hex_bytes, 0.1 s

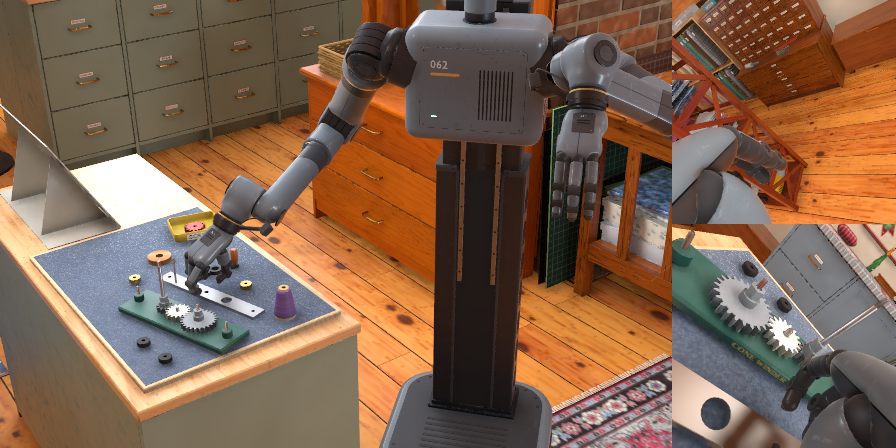R -316 1061 1796, -12 99 8, -74 -4 -68, 30, tips 17 15 108, 27 78 109, 6 44 75, -13 40 67. L 352 656 1371, 1 100 0, 28 0 96, 96, tips 17 13 122, 29 -106 123, 6 -107 125, -18 -107 121. Base. Camera 1094, -1 45 89, 100 3 0

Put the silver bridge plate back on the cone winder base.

80A806831800800800B22800800800800800800800800800800800800800800800800800800000800800800800800800800800800800800800800800800
